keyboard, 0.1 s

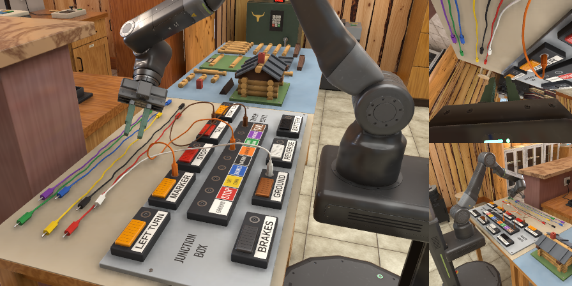R -190 393 806, -15 67 -73, 95 30 8, 21. Base. Camera 532, 0 46 89, 100 0 0

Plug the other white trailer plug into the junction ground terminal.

> a16 f13 s2 k2 e4 l5
